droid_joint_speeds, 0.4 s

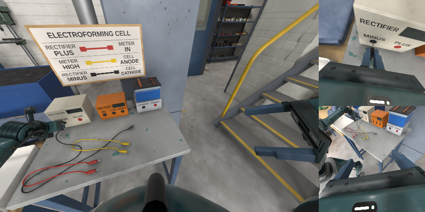R joints -5 52 50 142 -61 90 -21, 275 -241 281, 37 77 -52, 92 -40 7, 110. L joints -4 52 12 105 -143 62 23, 491 508 49, 68 20 -71, 27 -96 -1, 10. Torso joints 408. Base. Camera 115 -2 487, 77 -2 -63, -3 -100 0

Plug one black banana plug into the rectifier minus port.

[0.00, 0.00, 0.00, 0.00, 0.00, 0.00, 0.00, 0.00, 0.04, 0.00, -0.03, -0.03, 0.00, 0.00, -0.01, 1.00, 0.000, 0.000, 0.000, 0.000]
